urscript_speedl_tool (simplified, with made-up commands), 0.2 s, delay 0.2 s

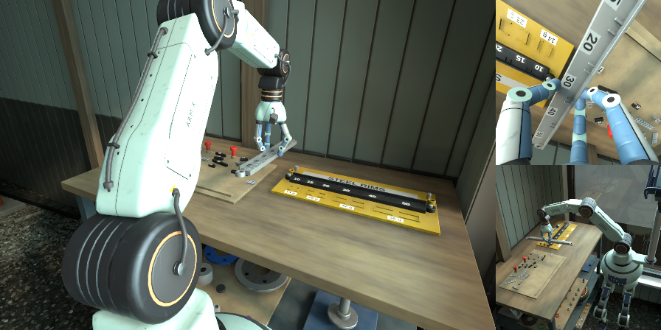R 64 299 808, -3 100 -4, -88 0 48, 20, tips 0 -38 147, 7 6 146, -5 6 147. Base. Camera 414, 0 40 92, 100 0 0

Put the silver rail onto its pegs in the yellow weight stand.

speedl(in_tool([-0.152, -0.168, -0.005, -0.03, -0.14, 1.24]), a=5)
rq_move(245)
set_thumb([0.000, 0.000, 0.000])
set_index([0.000, 0.000, 0.000])
set_middle([0.000, 0.000, 0.000])
set_base([0.000, 0.000, 0.00])
